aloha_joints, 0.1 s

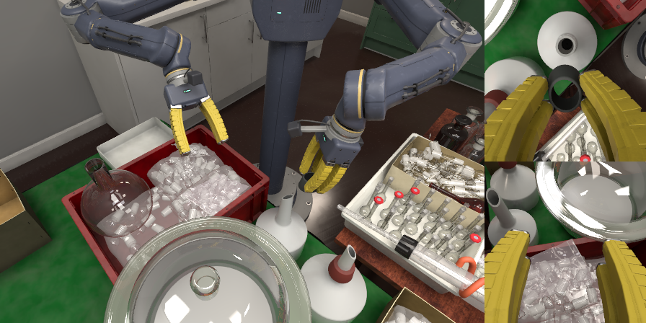R joints 61 68 -65 125 -147 62 24, 612 -304 344, 71 30 -64, 39 -92 0, 71. L joints 83 8 -81 67 -123 100 -63, 688 -61 298, 0 -23 -97, -100 0 0, 30. Camera 1122 -254 833, -68 5 -73, 6 100 1
[1.444, 0.141, -1.413, 1.172, -2.155, 1.748, -1.098, 0.27, 1.072, 1.179, -1.140, 2.177, -2.559, 1.078, 0.423, 0.65]

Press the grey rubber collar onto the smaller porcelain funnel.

[1.441, 0.113, -1.414, 1.159, -2.159, 1.738, -1.078, 0.23, 1.072, 1.179, -1.140, 2.177, -2.557, 1.076, 0.423, 0.64]
